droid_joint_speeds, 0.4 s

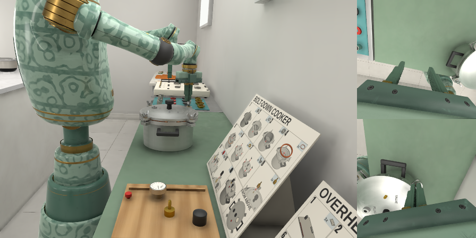R joints 71 -14 -75 53 97 -113 -5, 472 109 176, 0 0 -100, 96 27 0, 2. L joints 63 64 -58 113 122 -122 -100, 411 329 254, 0 0 -100, -13 -99 0, 60. Torso joints 414. Base. Camera 242 -1114 422, 15 95 -27, 99 -14 4

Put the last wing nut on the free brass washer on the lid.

[-0.02, 0.00, -0.01, -0.01, -0.03, 0.03, -0.03, 1.00, 0.00, 0.00, 0.00, 0.00, 0.00, 0.00, 0.00, 0.45, 0.000, 0.000, 0.000, 0.000]
